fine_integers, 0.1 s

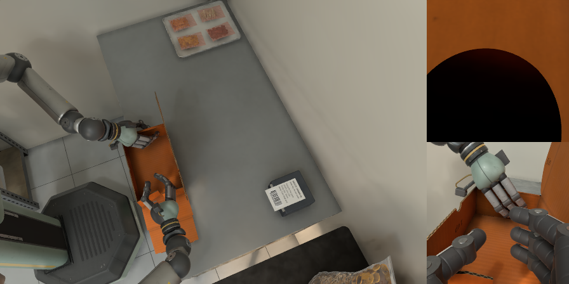R 473 -87 854, -2 99 -10, 97 4 23, 25, tips 0 -22 144, 23 21 146, 0 21 146, -23 20 146. L 520 104 802, 72 -8 -69, 4 100 -7, 3, tips 0 19 144, 23 -1 144, 0 -2 145, -23 -3 145. Base. Camera 546 -429 1929, 14 35 -93, 92 -38 0
47275,-8664,85410,-11430,-14687,-13100,2499,0,-2171,14447,2303,2093,14622,0,2099,14600,-2303,2035,14618,52009,10434,80182,130,23413,-994,338,0,1887,14404,2303,-116,14363,0,-221,14508,-2303,-344,14514,0,0,0

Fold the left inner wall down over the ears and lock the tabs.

47284,-8660,84979,-11358,-14683,-13184,2595,0,-2246,14402,2303,2104,14616,0,2110,14594,-2303,2066,14610,51888,10558,80091,-265,23185,-3060,0,0,-1223,12700,2303,543,14058,0,1174,13735,-2303,1290,13613,2,15,1
